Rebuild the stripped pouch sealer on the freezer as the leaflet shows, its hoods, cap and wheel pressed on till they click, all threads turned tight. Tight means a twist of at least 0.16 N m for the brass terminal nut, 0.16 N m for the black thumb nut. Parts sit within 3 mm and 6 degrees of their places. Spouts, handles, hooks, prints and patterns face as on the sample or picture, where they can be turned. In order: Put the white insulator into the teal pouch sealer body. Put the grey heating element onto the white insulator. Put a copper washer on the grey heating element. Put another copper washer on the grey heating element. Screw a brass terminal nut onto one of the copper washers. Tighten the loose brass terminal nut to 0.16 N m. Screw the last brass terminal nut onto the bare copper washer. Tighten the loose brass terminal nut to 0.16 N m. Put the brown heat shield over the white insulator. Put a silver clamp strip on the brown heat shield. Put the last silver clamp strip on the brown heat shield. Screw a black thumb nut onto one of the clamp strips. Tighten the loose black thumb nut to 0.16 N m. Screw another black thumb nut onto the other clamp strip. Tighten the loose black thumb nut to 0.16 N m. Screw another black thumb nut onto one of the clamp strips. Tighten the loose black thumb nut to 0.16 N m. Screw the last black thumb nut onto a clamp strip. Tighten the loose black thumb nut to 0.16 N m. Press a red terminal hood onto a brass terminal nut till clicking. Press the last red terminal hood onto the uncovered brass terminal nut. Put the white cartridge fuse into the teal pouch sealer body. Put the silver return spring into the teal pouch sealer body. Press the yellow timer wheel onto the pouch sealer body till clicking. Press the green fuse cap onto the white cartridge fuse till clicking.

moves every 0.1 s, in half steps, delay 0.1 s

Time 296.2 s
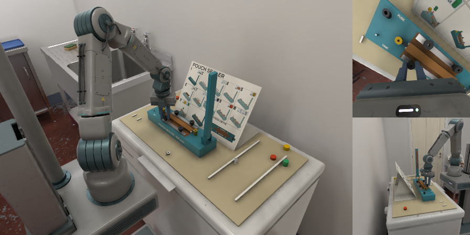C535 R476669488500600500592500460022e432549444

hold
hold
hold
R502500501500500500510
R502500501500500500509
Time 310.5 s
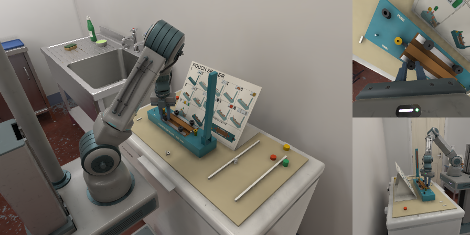C535 R476670489502600500592499460022e485555422

R500500500500610500500
R500500500500610500500
R500500500500610500500
R500500500500610500500
R500500500500610500500
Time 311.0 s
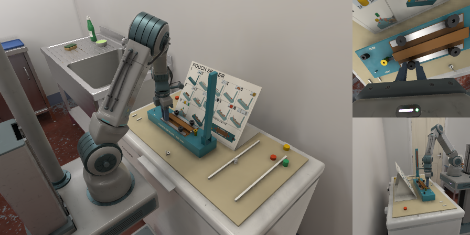C535 R476670489501600500513500401022e474550426

R500500500501610498500
R500500500501610498500
R500500500500610500500
R500500500501610498500
R500500500501610498500
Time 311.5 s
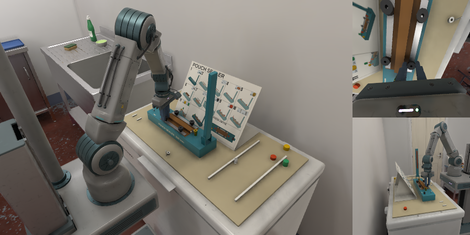C535 R476670489500600500421500439022e465547429

R500500500500610500500
R500500500498610499500
R500500500498610499500
R500500500498612499500
R500500500498610499500
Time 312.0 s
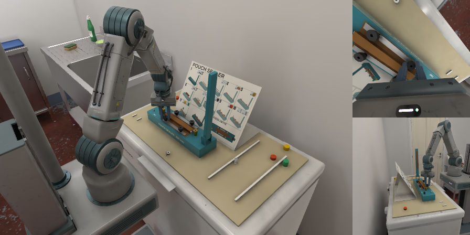C535 R476670489500600500404500527022e457546433

R500498500498610499500
R500498500498610499500
R500498500498610499500
R500498500498610499500
R500498500498610499500
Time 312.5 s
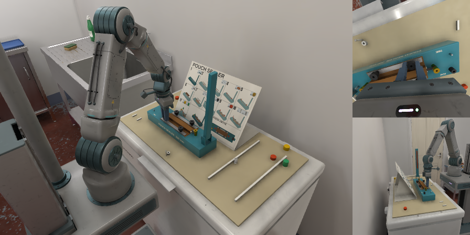C535 R476670489500600501474499597022e449546436

R500498500498610499500
R500498500499610502500
R500498500500612500500
R500498500500614500500
R500498500500614500500
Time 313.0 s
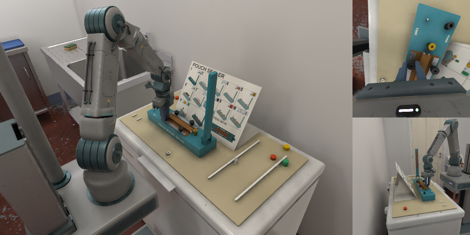C535 R476670489500600500569500573022e442547440

R501500498500614500500
R501498498500608500500
R501498498500570500500
R500498500500530500500
hold
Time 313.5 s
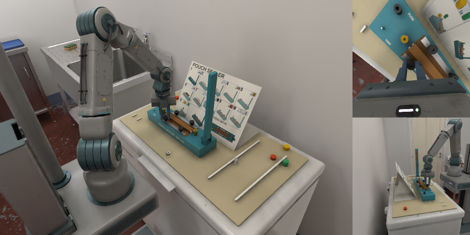C535 R476670489500600500600500502022e436548442

hold
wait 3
R501498498
hold
hold
R501498498500504500510
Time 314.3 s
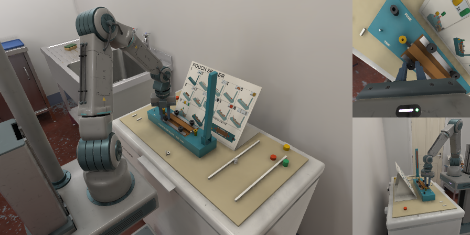C535 R476670489500600500600500500022e436548442

R501498498500504500509
hold
hold
hold
hold
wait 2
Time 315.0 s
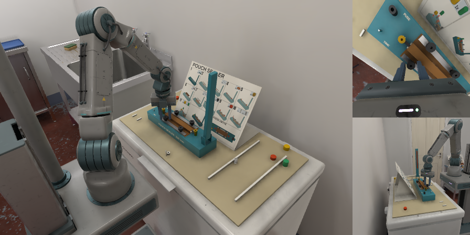C535 R476670488500600500600500499031e436548442

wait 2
R500482503500498500500
R500466510498494499500
R502464537500478497500
R504474568499462494513
R505484591498450493500
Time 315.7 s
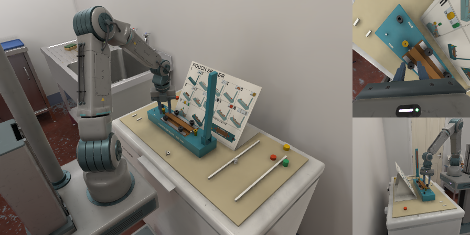C535 R477663496502600500599498514039e435548442

R505492601496444495500
R507504605496442495500
R509514604496442495500
R511524603496444495500
R516532599495446494500
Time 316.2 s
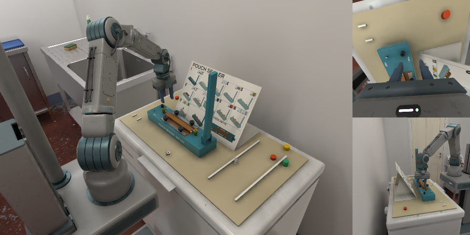C535 R479665527509600498574495567044e438562458

R521538596495446494500
R524540595495448496500
R528536593495450496500
R529532592494450495500
R525528584494454495500
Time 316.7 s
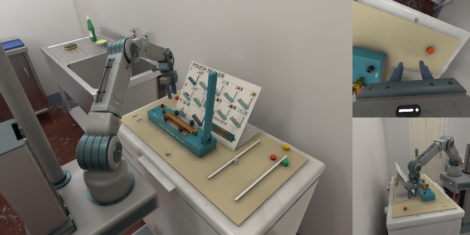C535 R486675552515599497535498594044e447587475

R523524570495462496500
R517520550498472496500
R512518534500482497500
R504510518500490500500
R501504506
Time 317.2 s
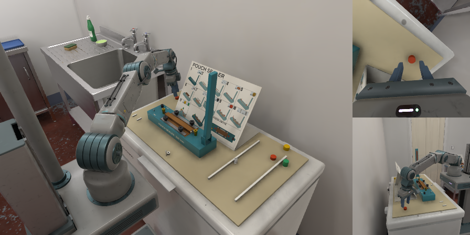C535 R489679562517598497516500599044e453609481

hold
hold
hold
hold
hold
R501512498
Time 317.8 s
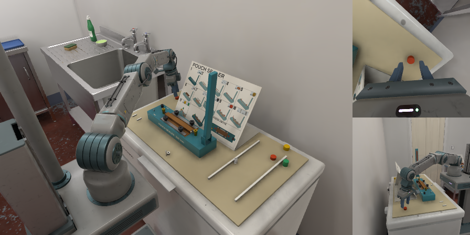C535 R489679562517599497516500599044e453609481

R501524498
R500530500
R500526500
R500518500
R500510500
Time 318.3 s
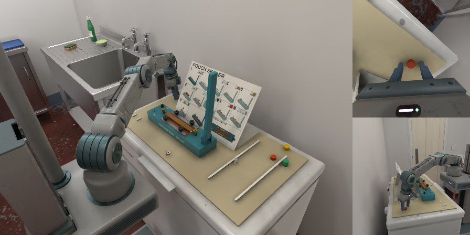C535 R489686562517599497516500599044e453612481

R500504500
hold
hold
R500500500501500498468
hold
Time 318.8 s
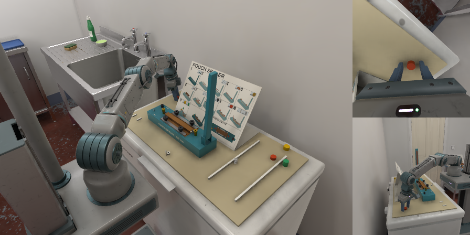C535 R489686562518598498516499599022e453612481

hold
hold
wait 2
R499484494
R498468486498500499500
R492462464
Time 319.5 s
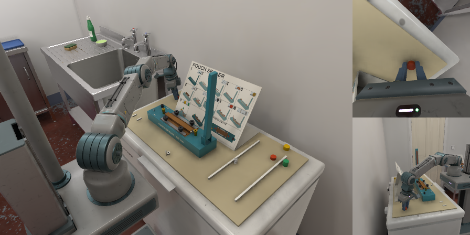C535 R489683561518598498516500599022e452607481

R486468442497500498500
R481466421497498498500
R480464410
R478460406498498499500
R478462406498496499500
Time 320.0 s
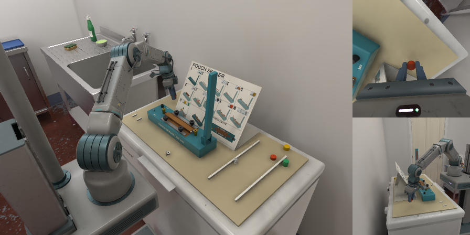C535 R485675543519598497514500599022e443577470

R475466406497496500500
R475470406
R475472409499498502500
R475472414
R473474425500498503500
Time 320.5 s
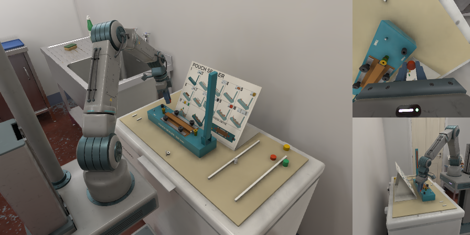C535 R478666518519598498511500599022e438556453

R476480439
R484496458500500503500
R489512474
R496514489
hold
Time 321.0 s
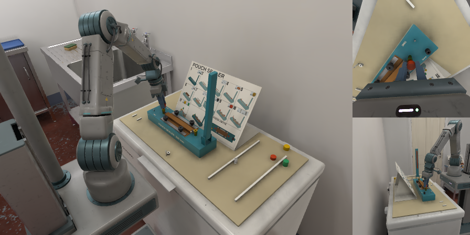C535 R473665506518598498511500599022e436551446

hold
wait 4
R498502499
R497506500
R498510499
R500512500
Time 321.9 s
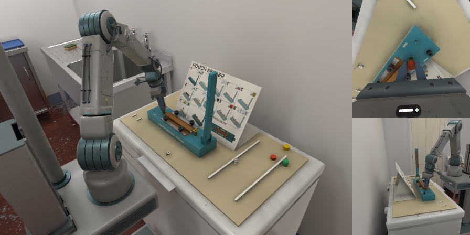C535 R473666506518598498511500599022e436551446

R500512500
R500512500
hold
R500502500
hold
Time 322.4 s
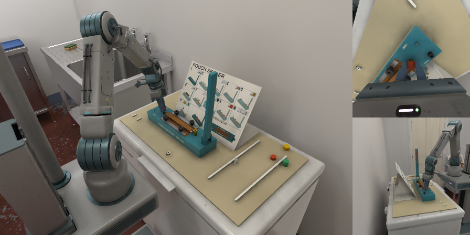C535 R473668506518598498511500599022e436552448

hold
R500506500
R500512500
R500518500
R500524500
R500530500
R500532500
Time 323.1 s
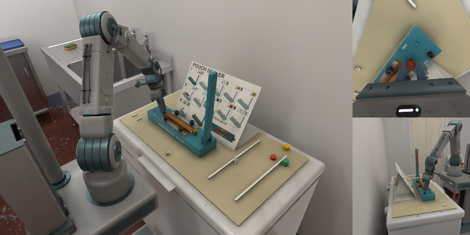C535 R473669506518598499511499599022e436552448

R500532500
R500532500
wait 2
R500520500
R500510500
R500502500
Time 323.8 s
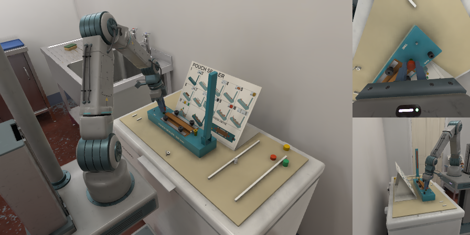C535 R473669506518598499511499599022e436552448

R500496500
hold
hold
R499496502500500500511
hold
hold
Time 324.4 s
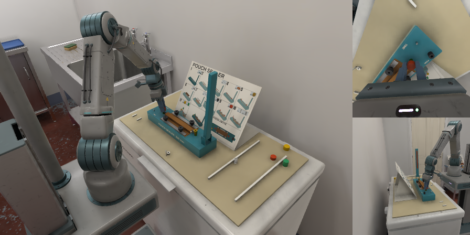C535 R473668506518598499511500599033e436552447

R501500498
hold
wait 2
R500480497
R502462491500498500500
R514464465499488502500
